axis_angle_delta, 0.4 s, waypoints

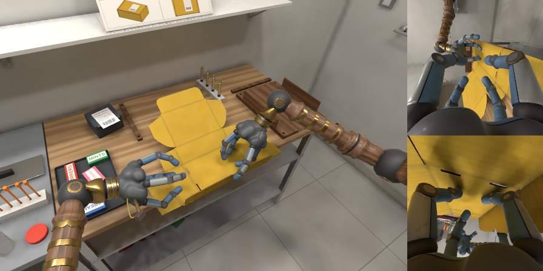R 702 -59 883, 1 58 -81, -87 40 28, 133, tips 0 -52 176, 31 2 177, 1 101 179, -30 0 179. L 674 189 977, -6 -96 -28, -73 23 -64, 61, tips 0 42 178, 39 0 178, 0 -39 179, -38 0 178. Base. Camera 263 338 1607, 60 -36 -72, -49 -87 3

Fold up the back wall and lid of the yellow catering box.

right position: -0.1 0.1 -0.8; rotation: 0.16 0.98 -0.13 2.0; gripper: 13.7; thumb: 0.0 -0.7 0.4; index: 0.3 -0.4 0.2; middle: -0.1 -0.6 0.2; ring: 0.1 0.0 0.0
left position: 7.7 0.6 0.1; rotation: 0.61 -0.61 0.51 10.5; gripper: 6.0; thumb: 0.0 -0.2 0.1; index: 0.0 0.0 0.0; middle: 0.0 -0.1 0.0; ring: -0.1 0.0 0.0
base: 0.0 0.0 0.0
